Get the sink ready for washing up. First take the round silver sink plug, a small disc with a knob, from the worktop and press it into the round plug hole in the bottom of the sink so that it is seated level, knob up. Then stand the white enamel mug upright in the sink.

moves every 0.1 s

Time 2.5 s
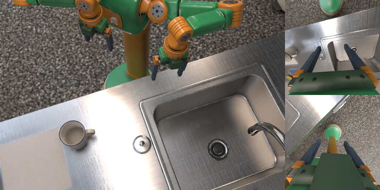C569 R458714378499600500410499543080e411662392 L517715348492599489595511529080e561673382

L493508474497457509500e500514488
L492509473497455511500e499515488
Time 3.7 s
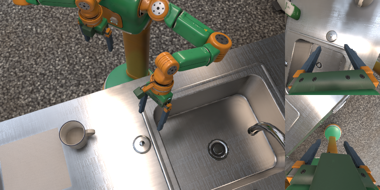C569 R458714378499600500410499543080e410661393 L504726314483590459434521572080e554691364

L486502485499473515500
L488501487498477513500
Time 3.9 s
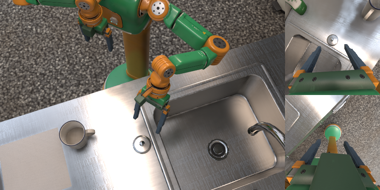C569 R458714378499600500410499543080e411661393 L501727309482587454416511553080e552692362

L490500490499481511500
L491500493499485509500e496501495
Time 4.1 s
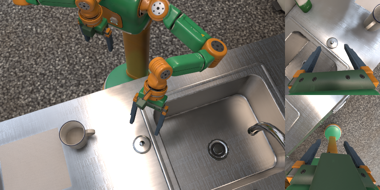C569 R458714378499600500410499544080e411661393 L499727307482585451409504541080e551694360

L493500495499489506500
L496499497499493504500
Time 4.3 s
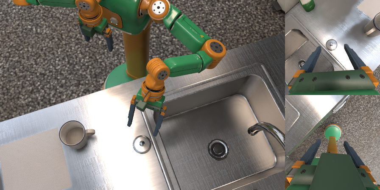C569 R458714378499600500410499544080e411662393 L498727305483584449406501534080e550694359

L498500500
hold
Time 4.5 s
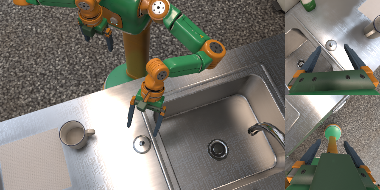C569 R458714378499600500410499544080e411662393 L497727305483584449405500532080e550694359

hold
hold
L499499501
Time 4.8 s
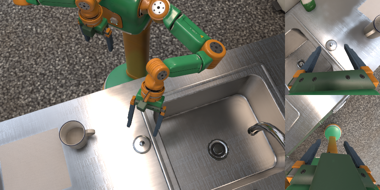C569 R458714378499600500410499543080e411662393 L497727305483584449405500533080e550694359

L499499501500500500486
L500505499
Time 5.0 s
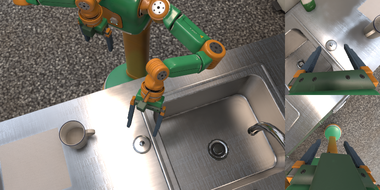C569 R458714378499600500410499543080e411662393 L497728305482584449405500533069e550694359

L501515495500500501465
L500525491
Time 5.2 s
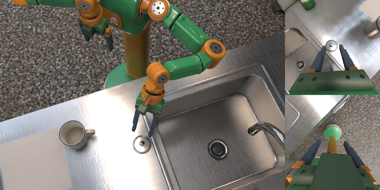C569 R458714378499600500410499544080e411662393 L498732303482584449405500533044e550694359

L500532487
L499532488
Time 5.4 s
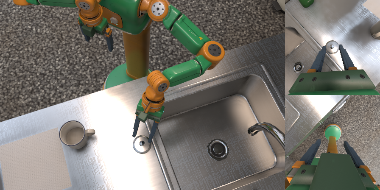C569 R458714378499600500410499544080e411662393 L498738301482584449405499533044e550696359

L498528492
L498521496
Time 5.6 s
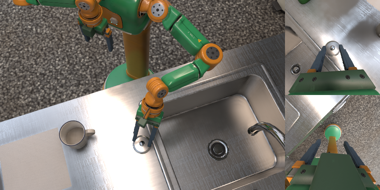C569 R458714378499600500410499543080e411662393 L497745298482584449405500533044e549698359

L498515498
R500500502 L499509499
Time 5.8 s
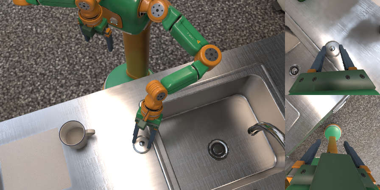C569 R458714378499600500410499543080e411662393 L497748297482584449405500532044e549700359

hold
hold
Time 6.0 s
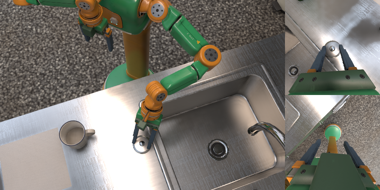C569 R458714378499600500410499544080e411662393 L497749297482584449405500532044e548700359

L500499501500500500460
L499499501500500500460
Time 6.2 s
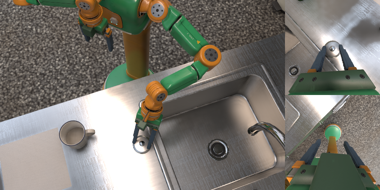C569 R458714378499600500410499544080e411662393 L497749297482584449405500533043e548700359

L499499501500500500460
L500499502499500500478
